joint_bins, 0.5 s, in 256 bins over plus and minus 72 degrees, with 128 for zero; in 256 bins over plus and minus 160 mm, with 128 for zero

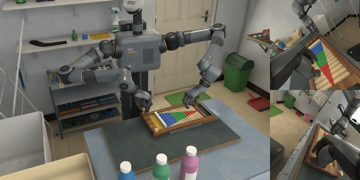R joints 42 67 -47 136 89 -60 -22, 410 -60 969, 1 0 -100, 0 100 0, 13, tips 17 33 123, 25 63 124, 6 61 124, -14 42 56. L joints 82 92 -88 122 128 -46 -53, 475 202 985, 1 -1 -100, -12 99 -1, 29, tips 17 -24 123, 26 -70 125, 6 -69 125, -13 -40 67. Torso joints 672. Base. Camera 1466 -336 1748, -84 18 -52, 23 97 -2

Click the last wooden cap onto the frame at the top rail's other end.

127 127 127 126 127 128 127 0 128 130 128 128 127 128 128 127 128 128 128 128 128 128 128 128 128 129 129 77 128 128 128 128 128 128 128 128 128 128 128 128 128 128 128 128
